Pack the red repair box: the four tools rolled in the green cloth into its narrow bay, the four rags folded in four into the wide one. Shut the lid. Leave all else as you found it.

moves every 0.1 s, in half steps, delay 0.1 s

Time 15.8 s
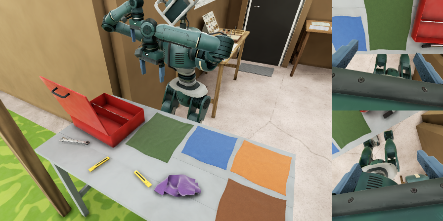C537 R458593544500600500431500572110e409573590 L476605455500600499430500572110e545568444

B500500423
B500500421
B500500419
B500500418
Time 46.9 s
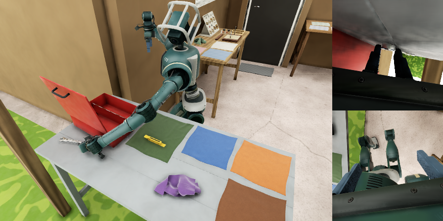C537 R466623601500600500506500600110e464603667 L378705448444553564425500434025e472646441

hold
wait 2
L513496487
L527492475
L533490469
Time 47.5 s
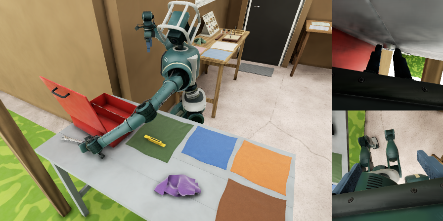C537 R466623601500600500506500600110e464603667 L380705447444553564425500434024e474645439

L535492469
L545494466
L555494460
L561494458e543482479
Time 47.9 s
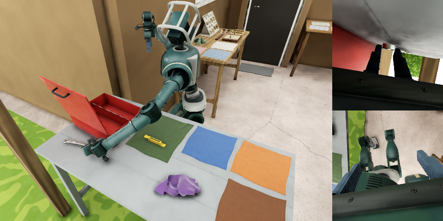C537 R466623601500600500506500600110e464603667 L388704440444553564425500434024e482643435

L564494459
L567494460
L567498460
L566498458
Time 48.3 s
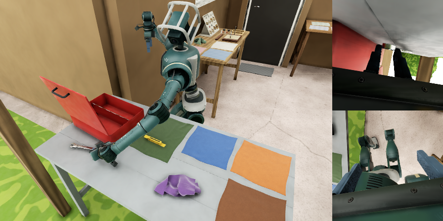C537 R466623601500600500506500600110e464603667 L402702431444553564425500434024e492640431

L566496458
L566496458
L565496461
L567496460
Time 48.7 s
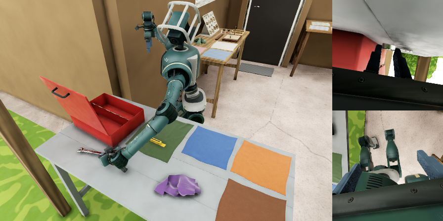C537 R466623601500600500506500600110e464603667 L417702422444553564425500434024e500638429

L566496458
L566496458
L561496461
L539498476
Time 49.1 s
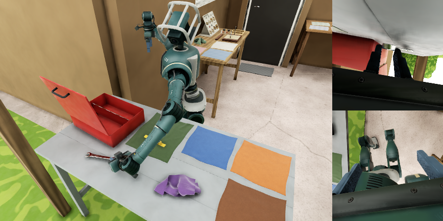C537 R466623601500600500506500600110e464603667 L431701413444553564425501434024e505637429

hold
hold
hold
L522504487
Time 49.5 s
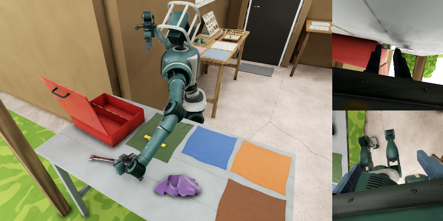C537 R466623601500600500506500600110e464603667 L434701411444553564425501434024e506637428

L547510474498500501500
L558510468
L556510469
L552512471
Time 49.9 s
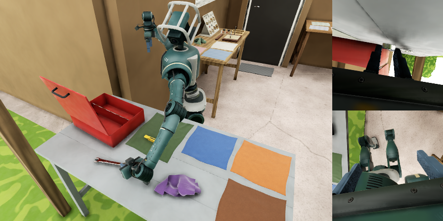C537 R466623601500600500506500600110e464603667 L445703405444553564425500434024e506637428

L547512474
L532512483
L515512491500500500521
L507508496
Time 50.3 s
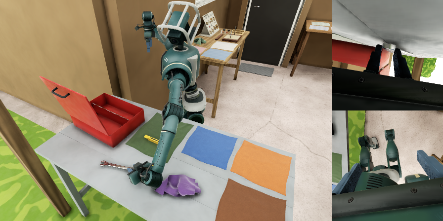C537 R466623601500600500506500600110e464603667 L453705401443553564425500434024e504640429

hold
L500500500
hold
hold
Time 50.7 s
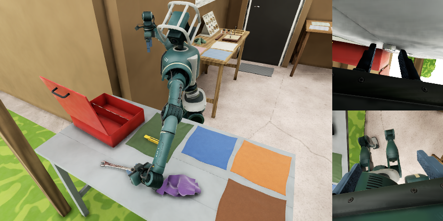C537 R466623601500600500506500600110e464603667 L453705401444553564425500434045e504641429

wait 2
L498480497493496492500
L493460492485490483500
L491452493480488479500
L488464496481488476500
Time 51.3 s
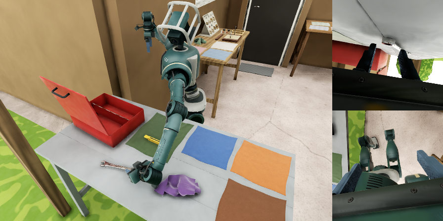C537 R466623601500600500506500600110e464603667 L452700400445561557428501430045e515632428

L485476498483488475500
L485484502483486475500
L484490505485484474500
R500500500 L483494506484484473500
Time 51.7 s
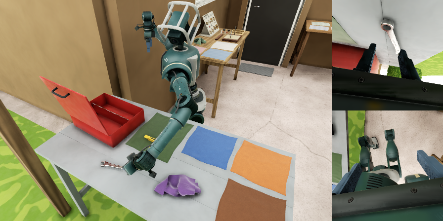C537 R466623601500600500506500600110e464603667 L448695400452577543436503423045e522626429

L483498506484486473500
L484496508485486474500
L484496508485484474500
L484496508486484473500
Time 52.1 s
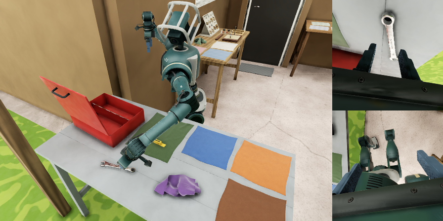C537 R466623601500600500506500600110e464603667 L445694401465589528446505416045e521623429

L485496507486484473500
L485494507485486474500
L485494507485486474500
L484494508485484474500
